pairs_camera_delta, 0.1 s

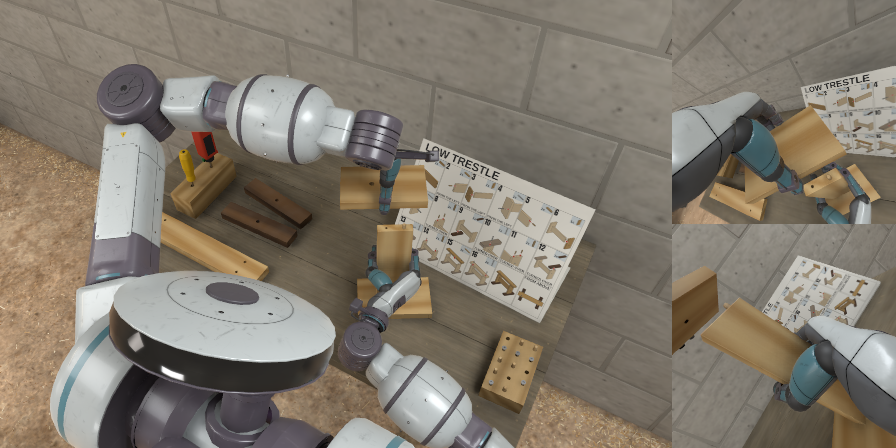R 123 57 1340, -18 -74 65, 98 -16 9, 25, tips 21 29 149, 30 82 151, 7 67 151. L 99 -84 1195, 5 64 77, -4 77 -64, 97, tips 22 2 155, 30 -116 155, 6 -116 154. Base. Camera 1222, -4 -64 -77

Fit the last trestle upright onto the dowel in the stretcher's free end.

R: position x=+0 y=+0 z=+0 rotation rx=+0.1 ry=+0.4 rz=-0.3 grip=-15 thumb thumb_x=+3 thumb_y=+43 thumb_z=-16 index index_x=+0 index_y=-17 index_z=-4 middle middle_x=+0 middle_y=-10 middle_z=-4 | L: position x=+2 y=+4 z=-2 grip=-15 thumb thumb_x=+2 thumb_y=-54 thumb_z=-3 index index_x=-1 index_y=+38 index_z=-2 middle middle_x=+1 middle_y=+20 middle_z=-1
